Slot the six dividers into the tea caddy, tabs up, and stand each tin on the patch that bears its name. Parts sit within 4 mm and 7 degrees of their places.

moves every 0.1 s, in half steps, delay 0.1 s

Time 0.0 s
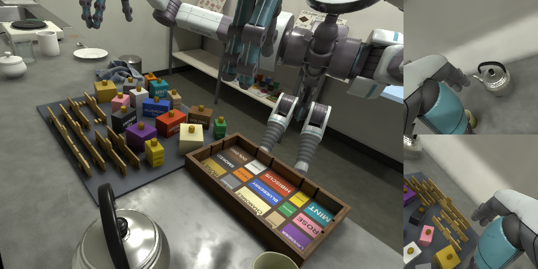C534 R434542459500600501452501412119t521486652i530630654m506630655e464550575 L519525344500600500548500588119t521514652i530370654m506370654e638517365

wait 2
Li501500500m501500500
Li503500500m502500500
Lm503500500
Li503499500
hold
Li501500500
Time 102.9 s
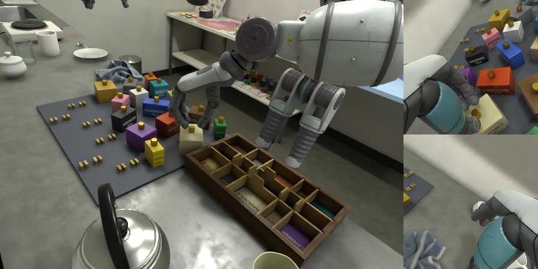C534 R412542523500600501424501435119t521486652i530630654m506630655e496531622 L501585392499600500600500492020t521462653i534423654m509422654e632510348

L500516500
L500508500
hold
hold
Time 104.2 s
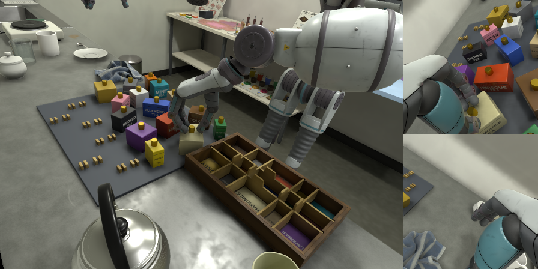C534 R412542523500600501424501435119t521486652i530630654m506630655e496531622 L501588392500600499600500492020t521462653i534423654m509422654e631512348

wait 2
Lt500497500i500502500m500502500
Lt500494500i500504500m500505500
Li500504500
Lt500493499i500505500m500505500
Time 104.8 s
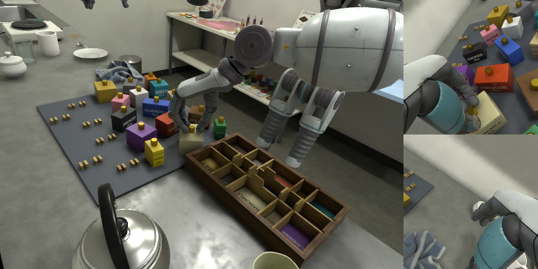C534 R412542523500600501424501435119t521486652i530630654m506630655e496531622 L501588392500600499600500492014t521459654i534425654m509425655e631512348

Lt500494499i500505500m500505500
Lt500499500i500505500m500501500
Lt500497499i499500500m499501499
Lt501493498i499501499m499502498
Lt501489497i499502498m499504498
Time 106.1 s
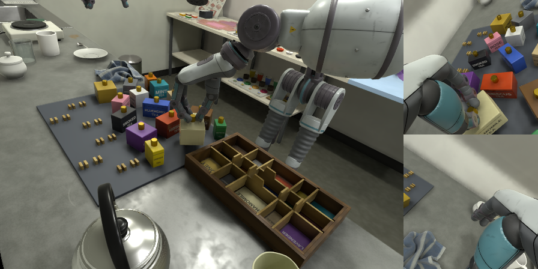C534 R412542523500600501424501435119t521486652i530630654m506630655e496531622 L501577392499600499600501492007t522455653i534428654m509428655e632508348

L520452473500488500500e530472492
L537466450500480500500e550480492
L550474428500472500500e569484493
L560488418500466500500e578490495
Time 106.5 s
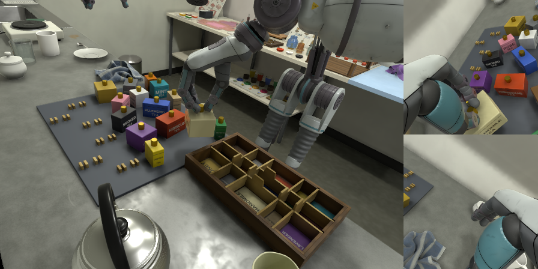C534 R412542523500600501424501435119t521486652i530630654m506630655e496531622 L506568385499600499600501503007t522455653i533428654m509428654e639503346

L561494416500464500500e576494498
L562502419500464500500e572498500
L558500416500464500500e569496503
L560502415500464500500e565496505
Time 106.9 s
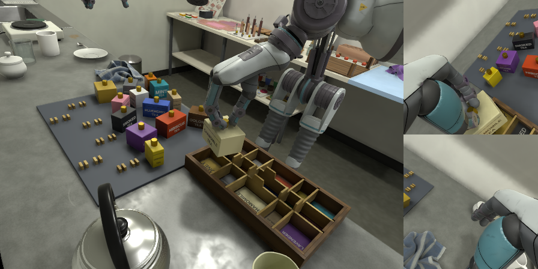C534 R412542523500600501424500435119t521486652i530630654m506630655e496532622 L520567367499600499596502529007t522455653i533428654m509428654e655501346

L558504416500466500500e560496506
L554516426500470500500e550500507
L545524439498476499500
L528524461498486499500
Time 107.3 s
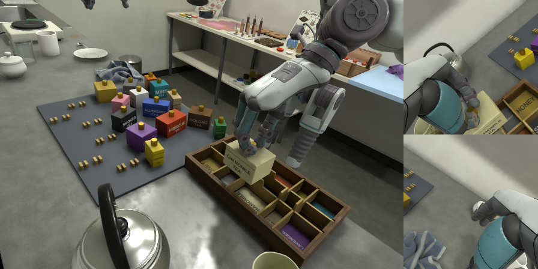C534 R412542523500600501424500435119t521486652i530630654m506630655e496532622 L532569351499600500586501550007t522455653i533428654m509428654e668501347

L514522481
L503516492
L500514497
L500508500
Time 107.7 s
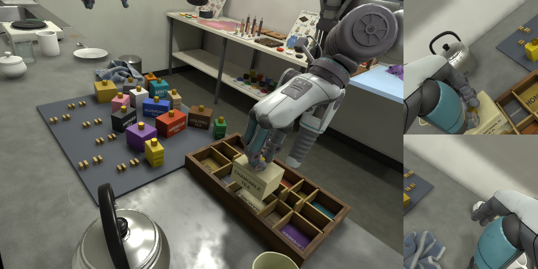C534 R412542523500600501424501435119t521486652i530630654m506630655e496531622 L535573346499600499584501554007t521455653i533428654m509428654e671502348

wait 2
L500500500
hold
L502504501498504499500
L503506502498508499500
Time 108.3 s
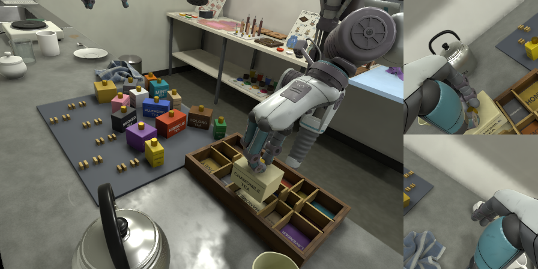C534 R412542523500600501424501435119t521486652i530630654m506630655e496531622 L535574346499600499584501554007t522455653i533428654m509428654e671503348

L503514502
L501522498
L500530500
L500534500t499492498i499505499
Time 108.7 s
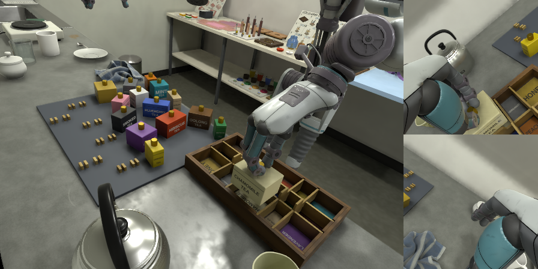C534 R412542523500600501424501435119t521486652i530630654m506630655e496531622 L535577347500600498586501551007t522455653i533428654m509428654e672503348

L499538502
L500538500
L500532500e493504500
L501524498
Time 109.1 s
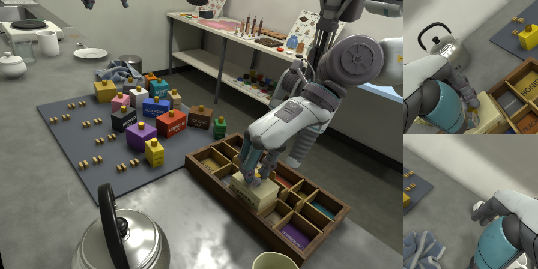C534 R412542523500600501424501435119t521486652i530630654m506630655e496531622 L535585347500600498586501551007t521456653i533429655m509428654e671507349

L500510500
hold
hold
hold
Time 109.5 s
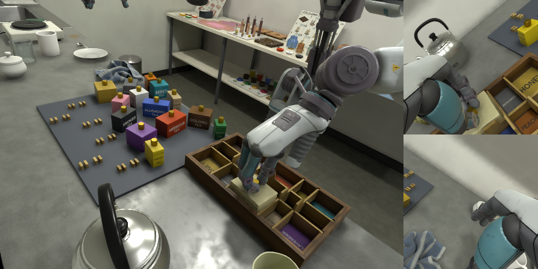C534 R412542523500600501424501435119t521486652i530630654m506630655e496531622 L535588347500600498586501551007t521455653i533429655m509428654e670507349

L500502500t500496499i500502499m500502499
Lt500501500i500501500m500501500
Li500499500m500499500
Lt500501500
Lt500501500i500499500m500499500
Lt500502500i500498500m500498500
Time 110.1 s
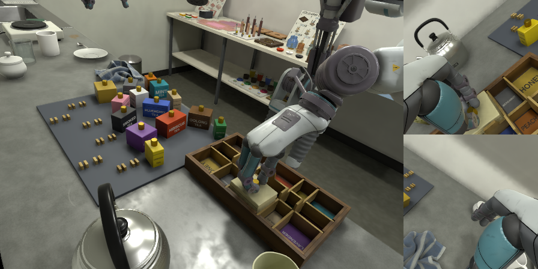C534 R412542523500600501424501435119t521486652i530630654m506630655e496531622 L535588347500600498586501551009t521456653i534427655m509427655e670507349

L500498500t500507500i500495500m500495500
L500492500t500511500i500490500m500490500
L500480500t501511500i500492500m500490500
L500470503t501505500m500496500
L499466509t501501500i500499500
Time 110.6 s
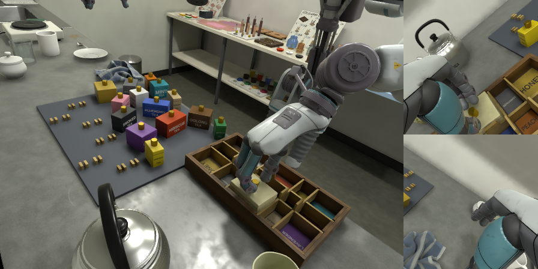C534 R412542523500600501424501435119t521486652i530630654m506630655e496531622 L535586347500600498586501551027t521466653i534419655m509418654e670506348

L494466518t500499500
L490468537500498500500t500499500
L485474561500496500500
L482486583501494498500
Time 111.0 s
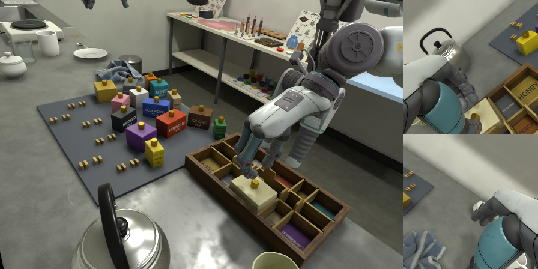C534 R412542523500600501424501435119t521486652i530630654m506630655e496531622 L534579351499600498586501551028t521467653i534418655m509418654e670505348

L478494598501492498500e448508494
L476498604500492500500e439512495
L476500604500492500500e434516496
L478502605500492500500e427522499
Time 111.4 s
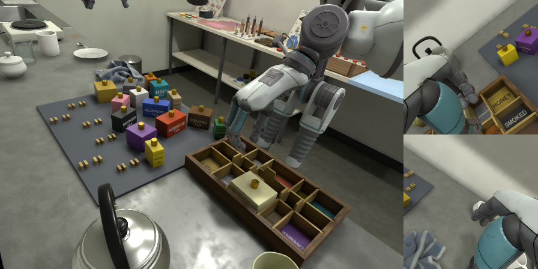C534 R412542523500600501424501435119t521486652i530630654m506630655e496531622 L530577370499600498583501556028t521466653i534418655m509418654e661507347

L479500603500490500500e419524503
L476500604500492500500e414524506
L477504602501492498500e409526510
L481514590501494498500e416528513
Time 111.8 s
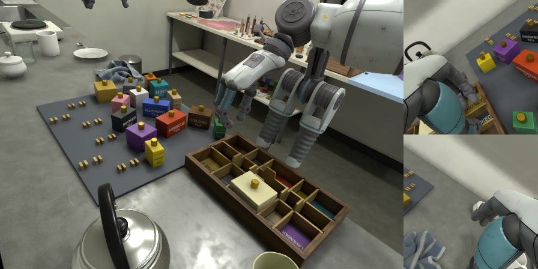C534 R412542523500600501424501435119t521486652i530630654m506630655e496531622 L525577392499600498579502561028t521466653i534418655m509418654e644511347

L484520573500494500500e431528514
L490520545
L495518521
L501516506
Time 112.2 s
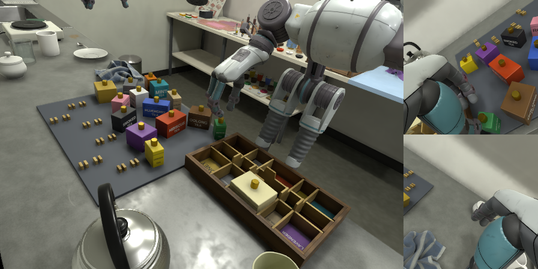C534 R412542523500600501424501436119t521486652i530630654m506630655e496531622 L521580407499600498577502564028t521466653i534418655m509418654e630517350

L502514501
hold
hold
hold
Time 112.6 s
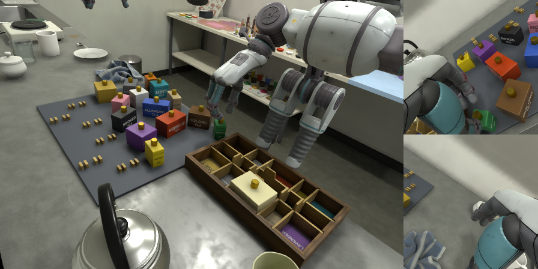C534 R412542523500600501424501435119t521486652i530630654m506630655e496531622 L521583408499600499577501564028t521466653i534418655m509418654e629519350

L500512500t500497500i500504500m500504500
L500526500501502498500t500496500i500506500m500505500
L502528501t500496500m500505500
L500518500500502500500t500496500i500506500m500505500
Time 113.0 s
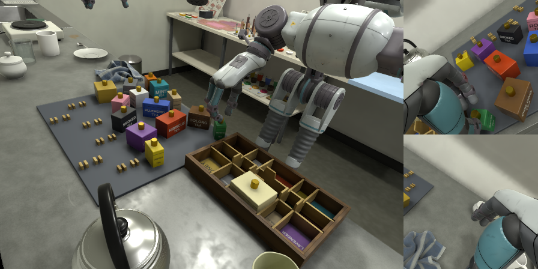C534 R412542523500600501424501435119t521486652i530630654m506630655e496531622 L521585408500600499577501564023t521464653i534421655m509421655e629520350

L500510500t500496500i500506500m500505500
Lt500496500i500506500m500505500
Lt500496500i500506500m500505500
Lt500496500i500506500m500505500
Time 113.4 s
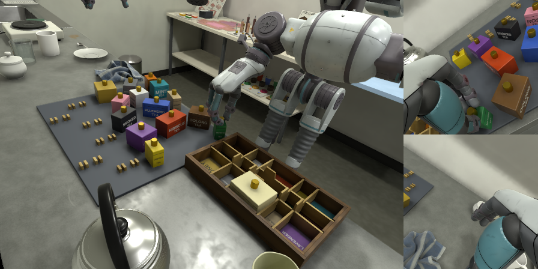C534 R412542523500600501424501435119t521486652i530630654m506630655e496531622 L521588408500600499577501563012t522459653i534428655m509427655e630521351

Lt500501500i500506500m500506500
Lt500498499i499502499m500501499
Lt500493498i499502498m500502498
Lt501488497i499502498m499502498
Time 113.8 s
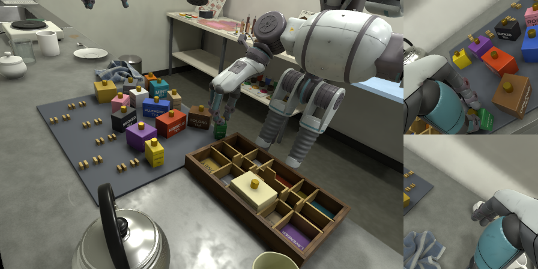C534 R412542523500600501424501435119t521486652i530630654m506630655e496531622 L521588408500600499577501563008t521460654i534433655m509431655e630521351

hold
L500498500i499505498m499504498
L500494500
L500488500
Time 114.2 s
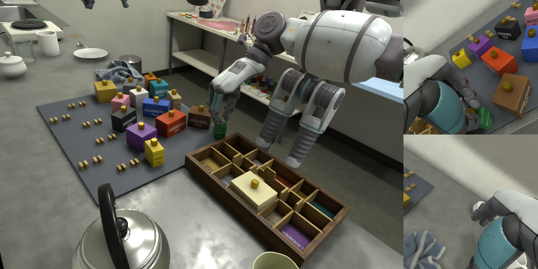C534 R412542523500600501424501435119t521486652i530630654m506630655e496531622 L521588408500600499577501563006t522457653i534431655m509430654e630521351

L500470500e498480496
L500450500e498470493
L502432497e501462491
L505430489500504500500e511460488
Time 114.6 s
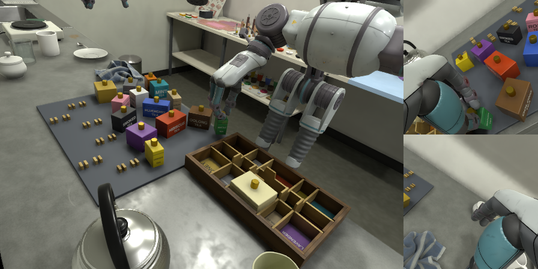C534 R412542523500600501424500435119t521486652i530630654m506630655e496531622 L521582408500600499577501563006t522457653i534432654m508430654e630518350

L513436472500512500500
L524450453500520500500
L537468428500528500500
L548484411500536500500e637460491
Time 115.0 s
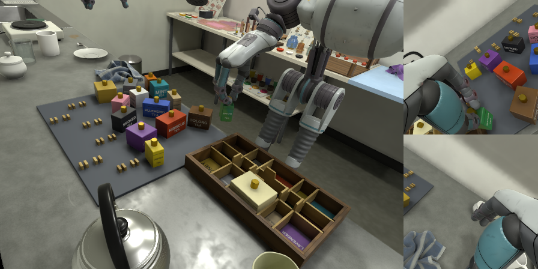C534 R412542523500600501424501435119t521486652i530630654m506630655e496532622 L523569403500600498582501557006t522457653i534432654m508430654e638510347

L552494404502540501500
L548496407502542501500
L546502410503542500500
L543500410502540501500
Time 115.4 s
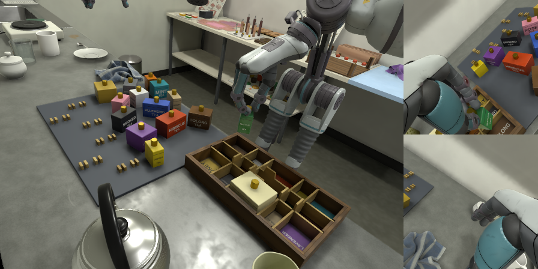C534 R412542523500600501424500435119t521486652i530630654m506630655e496531622 L534567384499600499595501532006t522457653i534432654m508430654e665502347

L543500410502540501500
L546500410500540500500e565478515
L547502408500540500500e552480513
L548504407500540500500
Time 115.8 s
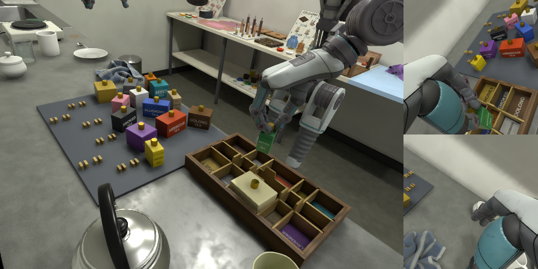C534 R412542523500600501424500435119t521486652i530630654m506630655e496531622 L543566366499600499600501503006t522457653i534432654m508430654e682498351

L548512407501538498500
L544520413501534498500
L529526440500524500500
L515528469500512500500
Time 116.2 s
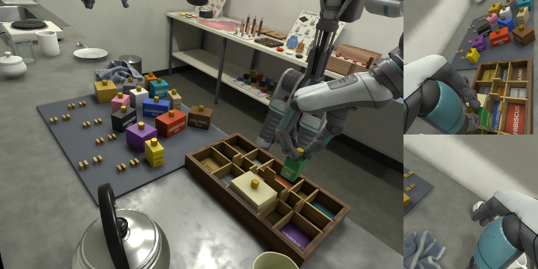C534 R412542523500600501424500435119t521486652i530630654m506630655e496531622 L554569347499600500597501476006t522457653i534432654m508430654e689497353

L505522489
L501516498
hold
hold
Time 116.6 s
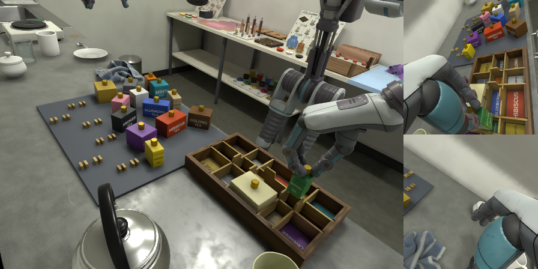C534 R412542523500600501424501435119t521486652i530630654m506630655e496531622 L556573343498600500596502471006t522457653i534432654m508430654e689499353

hold
hold
L499504502500502500500
L496510502501504498500
L496518502
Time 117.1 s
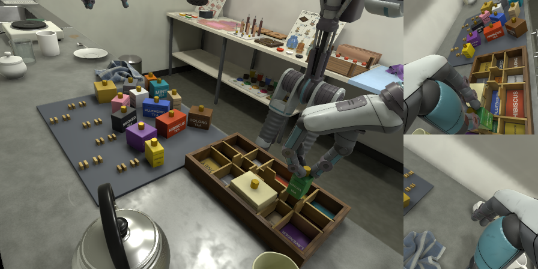C534 R412542523500600501424501435119t521486652i530630654m506630655e496531622 L556574343499600500596501471006t522457653i534432654m508430654e689499353

L497524500
L500530500
L503534500
L503538500e494504498
